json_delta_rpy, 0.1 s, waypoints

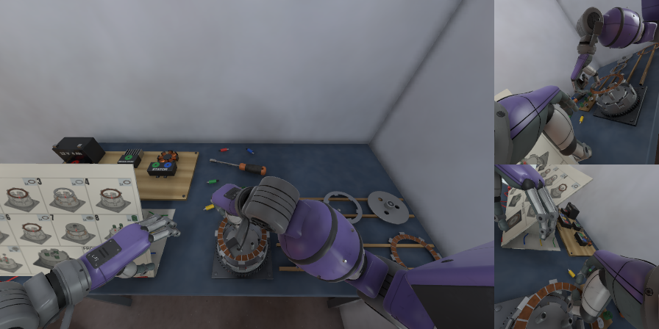R 358 -26 95, 5 3 -100, 87 50 6, 7, tips 18 31 107, 19 60 108, 6 45 62, -10 43 56. L 310 128 116, 25 -30 -92, -58 71 -39, 70, tips 15 -4 125, 21 -89 125, 4 -89 125, -12 -90 122. Base. Camera 132 -20 539, 65 -17 -74, -25 -97 0

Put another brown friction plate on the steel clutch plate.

{"right": {"position": {"x": -0.5, "y": 0.3, "z": -20.2}, "rotation": {"roll": -0.1, "pitch": 0.0, "yaw": -0.1}, "grip": 0.00, "thumb": {"thumb_x": -0.1, "thumb_y": 6.4, "thumb_z": -4.2}, "index": {"index_x": 1.0, "index_y": -8.1, "index_z": -3.9}, "middle": {"middle_x": 0.0, "middle_y": -0.4, "middle_z": 0.4}, "ring": {"ring_x": 0.0, "ring_y": -0.4, "ring_z": 0.3}}, "left": {"position": {"x": 0.6, "y": -0.2, "z": 0.3}, "rotation": {"roll": -0.4, "pitch": 0.2, "yaw": 0.3}, "thumb": {"thumb_x": 0.2, "thumb_y": -0.5, "thumb_z": 0.2}, "index": {"index_x": 0.0, "index_y": -0.5, "index_z": -0.2}, "middle": {"middle_x": 0.0, "middle_y": -0.9, "middle_z": 0.0}, "ring": {"ring_x": -0.1, "ring_y": -0.3, "ring_z": 0.0}}, "base": {"forward": -0.4, "left": 0.1, "turn_left": 0.0}}
